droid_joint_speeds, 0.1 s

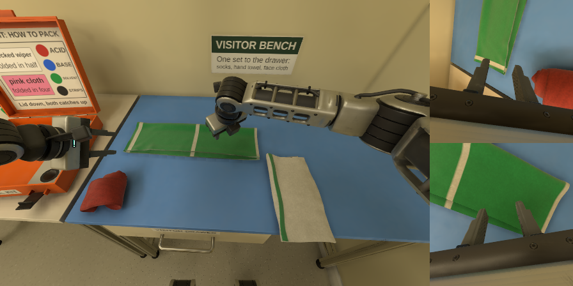R joints 76 19 -88 89 55 -78 41, 527 -29 895, 39 4 -92, 49 -85 17, 46. L joints 79 88 -97 130 57 -36 -43, 428 284 949, 64 -29 -72, -74 3 -67, 38. Torso joints 421. Base. Head 0 48. Camera 119 0 1293, 67 0 -74, 0 -100 0

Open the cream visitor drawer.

[-0.10, -0.54, 0.13, -0.59, -0.11, -0.11, 0.62, 0.55, 0.00, 0.00, 0.00, 0.00, 0.00, 0.00, 0.00, 0.65, 0.000, 0.000, 0.000, 0.00, 0.00, 0.00]
